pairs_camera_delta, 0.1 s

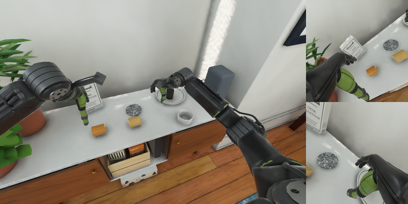R 24 -35 748, -16 68 72, -53 -67 52, 74, tips 15 2 124, 23 92 126, 6 92 125, -10 41 66, -22 39 59. L -247 30 502, 0 74 68, 35 63 -69, 96, tips 15 12 123, 21 -106 124, 4 -106 125, -13 -107 122, -28 -104 102. Camera 593, 0 -74 -68

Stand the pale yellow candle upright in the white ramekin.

R: position x=-21 y=+20 z=-18 rotation rx=-9.6 ry=-5.9 rz=+11.5 grip=+1 index index_x=+0 index_y=+0 index_z=+0 ring ring_x=+0 ring_y=+0 ring_z=+0 little little_x=+0 little_y=+0 little_z=-1 | L: position x=+0 y=+0 z=+0 rotation rx=-0.1 ry=+0.0 rz=+0.0
